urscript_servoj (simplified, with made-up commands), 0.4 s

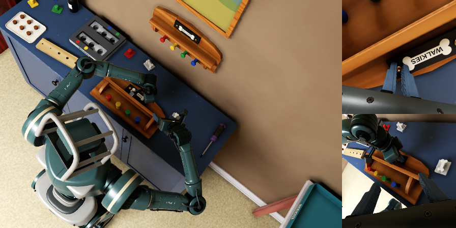R joints 54 52 -34 124 -93 75 27, 436 -123 218, 35 65 -68, 63 -70 -34, 75. L joints 90 12 -101 72 -87 80 -161, 525 32 37, 0 0 -100, 64 77 0, 10. Torso joints 334. Base. Camera -149 -333 1671, 39 12 -91, 61 -78 16
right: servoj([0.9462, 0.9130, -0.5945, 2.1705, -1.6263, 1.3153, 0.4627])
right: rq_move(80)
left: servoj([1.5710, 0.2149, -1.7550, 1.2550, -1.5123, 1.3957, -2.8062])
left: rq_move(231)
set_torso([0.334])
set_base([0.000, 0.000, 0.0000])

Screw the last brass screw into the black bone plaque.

right: servoj([0.9458, 0.9130, -0.5944, 2.1691, -1.6257, 1.3151, 0.4613])
left: servoj([1.5676, 0.2108, -1.7532, 1.2481, -1.5146, 1.3964, -2.9044])
left: rq_move(254)
set_base([0.000, 0.000, 0.0001])
